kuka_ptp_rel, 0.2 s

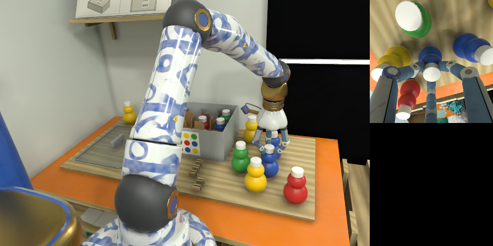R joints -1 34 -27 98 24 51 10, 529 -150 119, 6 3 -100, 68 -74 2, 28, tips 0 -22 147, 19 11 147, -19 11 147. Torso joints 578. Base. Camera -252 -242 617, 80 39 -45, 39 -92 -9

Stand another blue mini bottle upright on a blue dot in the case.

PTP_REL {A1 -0.20, A2 -0.60, A3 -0.25, A4 -0.22, A5 -0.40, A6 0.75, A7 0.35}
GRIP(11.3)
SET_thumb({thumb_x 0.0, thumb_y 7.4, thumb_z -3.2})
SET_index({index_x -8.7, index_y -5.6, index_z -4.8})
SET_middle({middle_x 9.3, middle_y -5.2, middle_z -4.2})
